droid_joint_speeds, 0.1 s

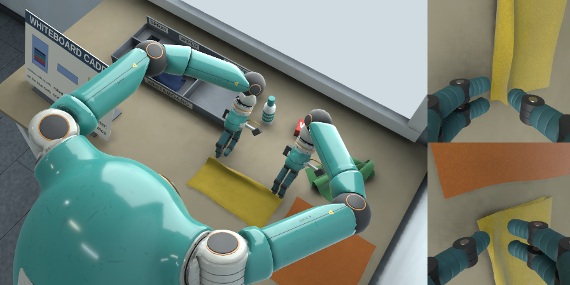R joints 90 52 -73 79 107 -102 -130, 445 -199 40, -56 -1 -83, -83 5 56, 16, tips 0 -17 145, 12 17 147, -12 16 147. L joints 110 28 -98 64 -52 88 -126, 444 17 40, -56 0 -83, -83 -4 56, 16, tips 0 17 145, 12 -16 146, -12 -16 147. Torso joints 408. Base. Camera -176 -375 1264, 44 30 -85, 60 -80 3

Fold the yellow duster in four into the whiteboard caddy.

[0.04, 0.22, 0.08, 0.38, -0.08, 0.13, 0.29, 0.87, 0.000, 0.000, 0.000, 0.000, 0.000, 0.000, 0.000, 0.000, 0.000, 0.17, 0.16, 0.00, 0.39, -0.11, -0.21, 0.35, 0.87, 0.000, 0.000, 0.000, 0.000, 0.000, 0.000, 0.000, 0.000, 0.000, 0.000, 0.000, 0.000, 0.00]
